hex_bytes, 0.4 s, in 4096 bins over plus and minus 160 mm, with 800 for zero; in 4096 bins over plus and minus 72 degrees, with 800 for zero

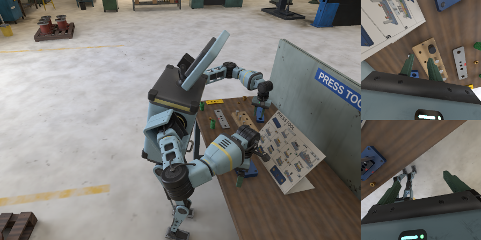R 250 772 652, 0 100 0, -23 1 -97, 110. L 519 895 1255, -1 100 0, -87 0 50, 35. Base. Camera 1087, 0 60 80, 100 0 0

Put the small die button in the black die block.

8008008008008008000004A663FA5B8067F991CAED800800800
